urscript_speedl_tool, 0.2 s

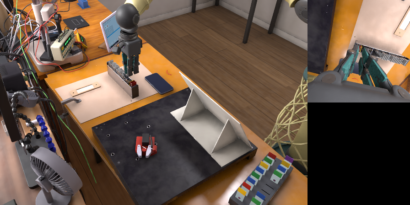R -96 681 961, 0 100 0, -57 0 82, 12. Base. Camera 824, 0 67 74, 100 1 0

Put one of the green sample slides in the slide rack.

speedl(in_tool([0.039, -0.133, -0.096, 0.01, 0.02, 0.18]), a=5)
rq_move(228)
set_base([0.000, 0.000, 0.00])
